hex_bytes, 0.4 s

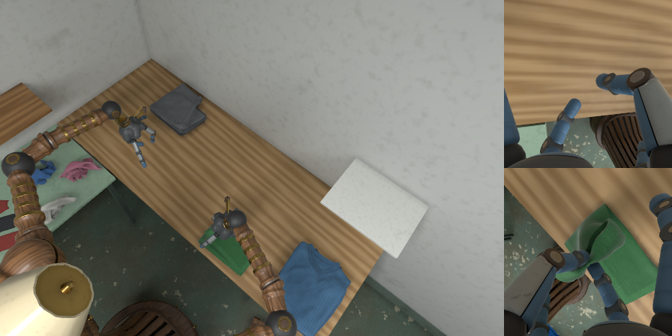R -62 1546 548, -26 94 22, 71 34 -61, 4, tips 0 -11 179, 115 0 177, -1 13 180, -116 0 177. L -452 1483 973, 33 94 5, 93 -34 13, 41, tips 0 30 179, 146 0 157, 0 -30 179, -146 0 157. Base. Camera 2520, 5 87 49, 100 -6 0

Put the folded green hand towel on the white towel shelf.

804A2C8069BF8027FEFFF800800800800800800800800800800800800800800800800800800CA2800800800800800800800800800800800800800800800
